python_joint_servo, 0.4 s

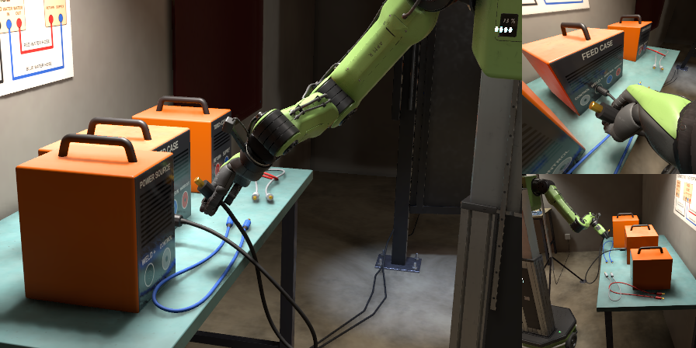R joints -11 41 106 -103 159, 354 -504 126, 47 -34 -82, -75 -64 -16, 0, tips 15 45 121, 22 53 125, 4 47 121, -10 43 56. Torso joints 881. Base. Camera 1483 352 588, -81 -52 -27, -55 84 1
arm.servo_j([-0.184, 0.720, 1.850, -1.792, 2.772])
arm.gripper.move(0.000)
arm.move_thumb(0.015, 0.045, 0.121)
arm.move_index(0.022, 0.053, 0.125)
arm.move_middle(0.004, 0.047, 0.121)
arm.move_ring(-0.010, 0.043, 0.056)
torso.move(0.881)
base.move(0.000, 0.000, 0.000)

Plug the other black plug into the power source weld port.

arm.servo_j([-0.174, 0.714, 1.841, -1.792, 2.764])
arm.move_thumb(0.020, 0.071, 0.107)
arm.move_index(0.019, 0.034, 0.116)
arm.move_middle(0.005, 0.039, 0.116)
base.move(-0.034, -0.002, 0.101)
